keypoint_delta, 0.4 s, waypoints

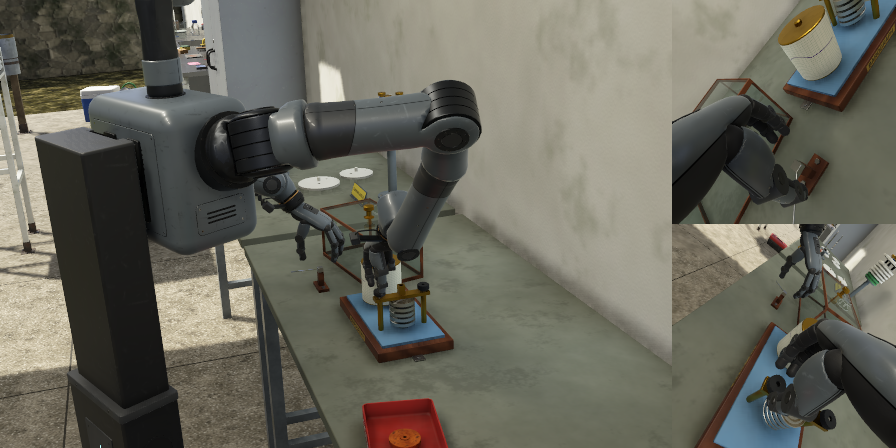R 52 695 1551, 1 100 1, -24 -1 97, 30, tips 17 24 124, 26 71 125, 6 70 124, -13 40 67. L -85 744 1858, 0 100 0, -99 0 17, 64, tips 17 -6 124, 27 -87 125, 6 -87 124, -16 -87 121. Base. Camera 837, -2 34 94, 100 6 0

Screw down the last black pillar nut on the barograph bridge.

R504500501534499524459500473t500500500i500499500m500500500r500500500 L500500500496500502505501500t500500500i500500500m500499501r500499500 B500500501
